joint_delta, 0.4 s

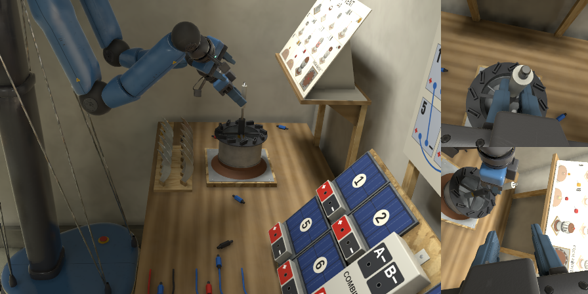R joints 13 14 120 47 -98 -122, 565 -161 448, 52 62 -59, 48 36 80, 46. L joints -28 17 88 -22 -65 30, 640 -1 278, 71 0 -71, 0 -100 0, 17. Torso joints 804. Base. Camera 451 -1423 893, 8 87 -49, 100 -6 4

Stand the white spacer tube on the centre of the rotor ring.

R500500499500500500500 L500495427485572533483 B500500500
